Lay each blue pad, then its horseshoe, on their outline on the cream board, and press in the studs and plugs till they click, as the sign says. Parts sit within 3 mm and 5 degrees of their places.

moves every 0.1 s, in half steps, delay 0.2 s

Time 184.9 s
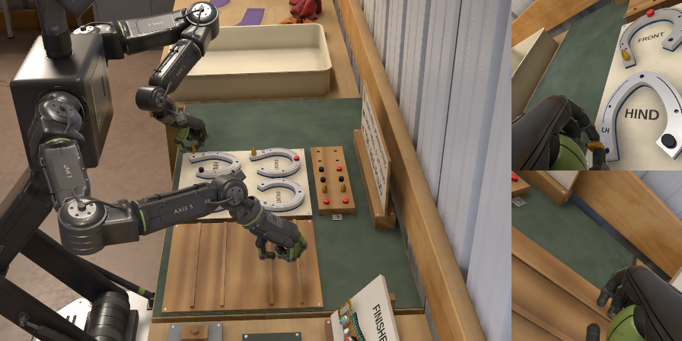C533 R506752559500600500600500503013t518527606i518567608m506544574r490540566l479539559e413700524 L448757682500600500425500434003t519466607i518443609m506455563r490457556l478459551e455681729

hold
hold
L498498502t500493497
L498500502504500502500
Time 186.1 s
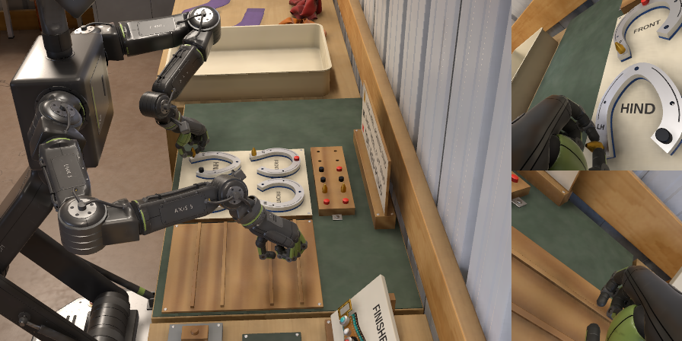C533 R506752559500600500600500503013t518527606i518567608m506544574r490540566l479539559e413700524 L447760682495600506425500434003t518467607i518443608m506455563r490457556l478458551e456682726

hold
L500502502t500496498i501505497
L500504500t501500500i500501500
L500504500t500502500i500498500
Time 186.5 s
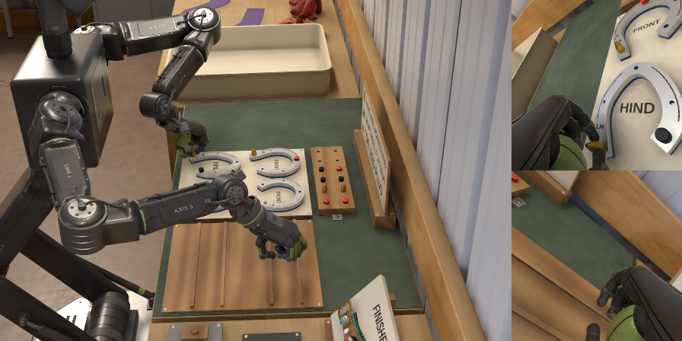C533 R506752559500600500600500503013t518527606i518567608m506544574r490540566l479539559e413700524 L448760682495600506425500434003t518467607i518443608m506455563r490457556l478458551e456682726

Lt500505501i500496500
L498498502t499505500i499495500
L498494502t499502500i499495500m500501502r500501502l500501501
L498486502t500499499m500501506r500502504l500501502
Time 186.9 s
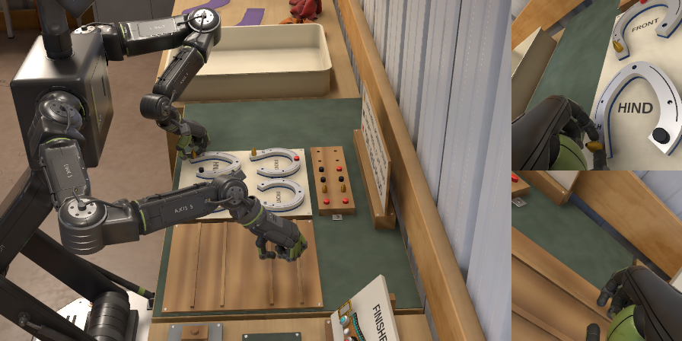C533 R506752559500600500600500503013t518527606i518567608m506544574r490540566l479539559e413700524 L448761681495600506425500434009t518471607i518439609m506455563r490457556l478458551e456683726

L498478502t500498499i500499499r500501503l501502505
L498474504m500500506r500501506l501501503e496472496
L498474504m500500506l501501505e496466496
L498482502r500501504l500501504e497478494
